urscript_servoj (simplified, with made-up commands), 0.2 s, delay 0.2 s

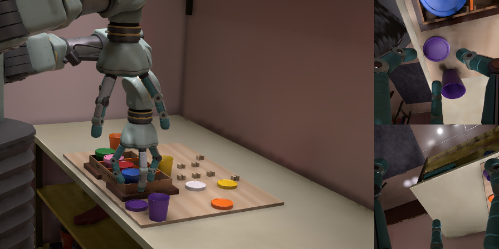R joints 112 4 -87 84 -109 119 131, 449 57 311, 0 0 -100, 0 100 0, 142, tips 0 -82 147, 71 41 147, -71 41 147. L joints 109 76 -122 134 -124 92 102, 326 355 81, 0 0 -100, 32 95 0, 66, tips 0 41 146, 36 -20 147, -35 -20 147. Torso joints 360. Base. Camera 1019 -914 598, -40 88 -25, 90 42 6
right: servoj([1.9620, 0.0735, -1.5126, 1.4688, -1.8978, 2.0851, 2.2943])
right: rq_move(0)
right: set_thumb([0.000, -0.082, 0.147])
right: set_index([0.071, 0.041, 0.147])
right: set_middle([-0.071, 0.041, 0.147])
left: servoj([1.8982, 1.3327, -2.1298, 2.3439, -2.1668, 1.6010, 1.7720])
left: rq_move(137)
left: set_thumb([0.000, 0.041, 0.146])
left: set_index([0.036, -0.020, 0.147])
left: set_middle([-0.035, -0.020, 0.147])
set_torso([0.360])
set_base([0.000, 0.000, 0.0000])

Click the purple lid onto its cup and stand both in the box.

left: servoj([1.7383, 1.2916, -2.1574, 2.2975, -2.2539, 1.4571, 1.8722])
left: set_middle([-0.034, -0.020, 0.146])
set_base([0.000, 0.000, 0.0002])
